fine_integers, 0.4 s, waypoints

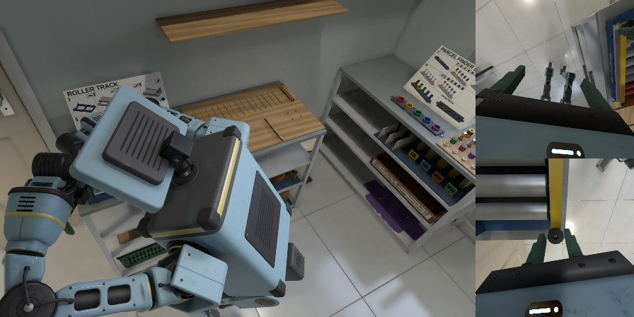R 555 -87 880, 0 0 -100, -76 65 1, 36. L 413 129 1066, 0 0 -100, 0 -100 0, 110. Base. Camera -65 526 1880, 7 -66 -75, -98 -18 7
55471,-8666,87960,13104,-28518,-68,3552,41275,12874,106595,31409,22,-6,11000,0,0,0

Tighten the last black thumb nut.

55469,-8656,87977,7434,-30496,-82,1852,41280,12868,106568,31409,20,-7,11000,-8,-5,-1
